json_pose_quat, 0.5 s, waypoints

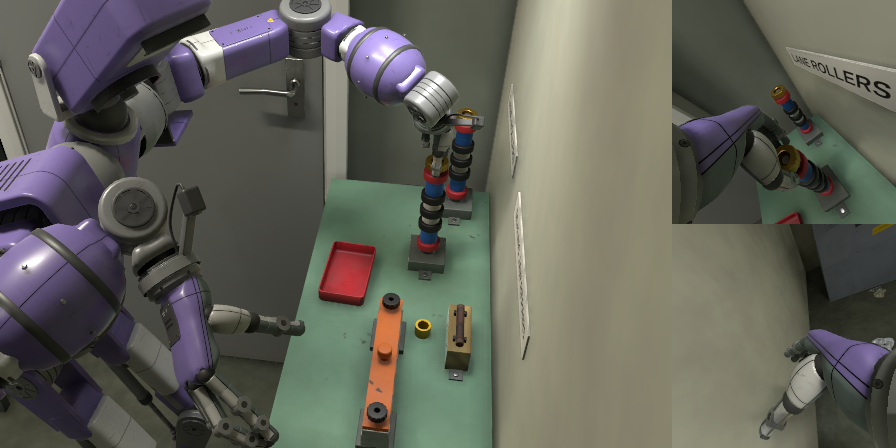R 397 -376 1258, 85 7 -52, -7 -97 -25, 96, tips 15 -12 123, 21 106 124, 4 106 125, -13 107 122. L 545 344 1034, 1 0 -100, -8 -100 0, 45, tips 15 -17 125, 24 -77 126, 6 -76 126, -10 -40 66. Base. Camera 519 -823 1852, -11 75 -65, 99 15 0
{"right": {"position": [0.397, -0.376, 1.258], "rotation": [0.092, -0.868, 0.092, -0.479], "gripper": 0.096, "thumb": [0.015, -0.012, 0.123], "index": [0.021, 0.106, 0.124], "middle": [0.004, 0.106, 0.125], "ring": [-0.013, 0.107, 0.122]}, "left": {"position": [0.545, 0.344, 1.034], "rotation": [0.002, 0.999, -0.042, 0.003], "gripper": 0.045, "thumb": [0.015, -0.017, 0.125], "index": [0.024, -0.077, 0.126], "middle": [0.006, -0.076, 0.126], "ring": [-0.010, -0.040, 0.066]}, "base": [0.000, 0.000, 0.000]}

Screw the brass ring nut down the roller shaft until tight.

{"right": {"rotation": [0.093, -0.868, 0.092, -0.479]}, "left": {"position": [0.545, 0.343, 1.034], "rotation": [0.002, 0.998, 0.066, -0.001], "gripper": 0.024, "thumb": [0.015, -0.024, 0.123], "index": [0.024, -0.069, 0.126], "middle": [0.006, -0.069, 0.125]}}
